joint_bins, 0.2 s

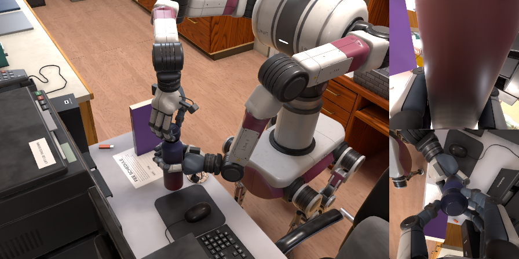R joints 116 10 79 67 104 87 -137, 657 -37 271, -2 -2 -100, 98 21 -2, 48, tips 0 -33 144, 23 21 146, 0 32 146, -23 23 146. L joints 109 -12 8 82 -41 76 -87, 681 -76 152, 62 -79 -1, 79 62 -1, 1, tips 0 12 140, 23 -7 142, 0 -7 142, -23 -7 142. Torso joints 137. Camera 1153 612 929, -52 -58 -63, -75 66 1

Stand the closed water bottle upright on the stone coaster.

128 128 128 128 128 128 128 66 128 128 128 128 128 128 128 128 128 128 128 128 128 128 128 128 128 128 128 0 128 128 128 128 128 128 128 128 128 128 128 128 128
